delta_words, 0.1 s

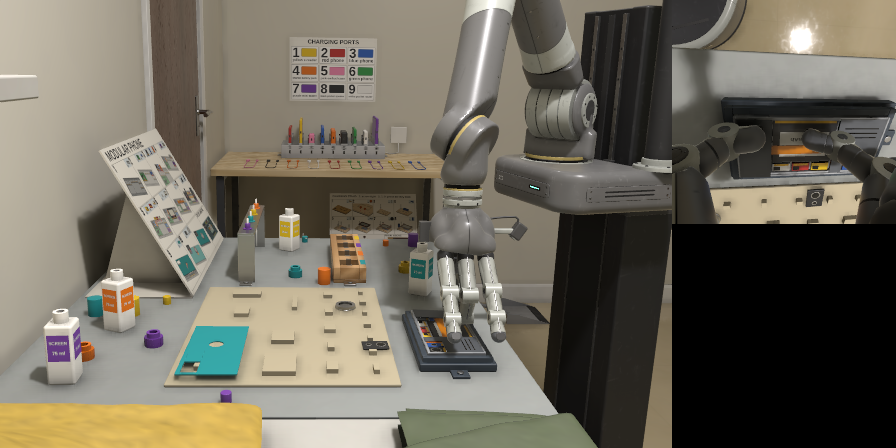R 196 376 993, 0 100 -9, 3 -9 -100, 35, tips 0 -30 158, 30 124 157, 0 28 161, -30 122 159. Camera 407, 0 23 97, 100 -2 0

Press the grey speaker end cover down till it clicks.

R left 1 away 2 tipaway 0 close 1t500500500i500500500m500500500r500504496
